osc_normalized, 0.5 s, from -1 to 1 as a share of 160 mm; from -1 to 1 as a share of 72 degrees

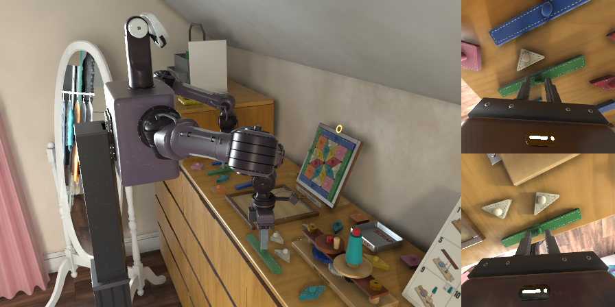R 333 -269 1076, 0 0 -100, -30 -95 0, 28. L 465 379 1061, 0 0 -100, 88 -47 0, 28. Base. Camera -130 -1228 1759, 33 88 -35, 93 -36 -2

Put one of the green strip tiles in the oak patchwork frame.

[0.000, 0.000, 0.000, 0.000, 0.000, 0.000, 0.50, -0.004, -0.002, -0.021, 0.000, 0.000, 0.000, 1.00, 0.000, 0.000, 0.000]
